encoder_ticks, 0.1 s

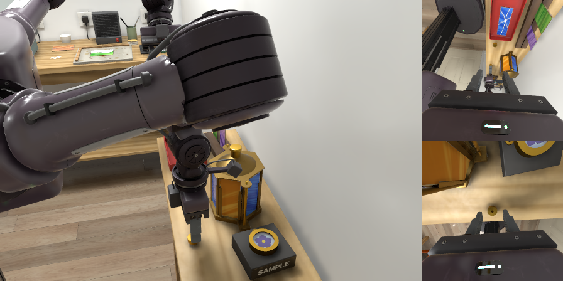R joints 120 37 -132 130 -58 5 -172, 354 -154 905, 0 0 -100, -22 -98 0, 46. L joints 126 61 -110 102 -76 51 35, 444 196 1123, -14 -59 -80, 97 -24 0, 45. Torso joints 725. Base. Camera 148 -655 1449, 38 76 -52, 89 -45 -1
3415,2467,548,3524,1389,2099,93,46,3479,2746,792,3211,1181,2630,2450,45,725,0,0,2048

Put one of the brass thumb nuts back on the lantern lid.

3396,2443,515,3510,1426,2072,90,46,3478,2747,792,3212,1182,2629,2450,45,726,0,0,2048
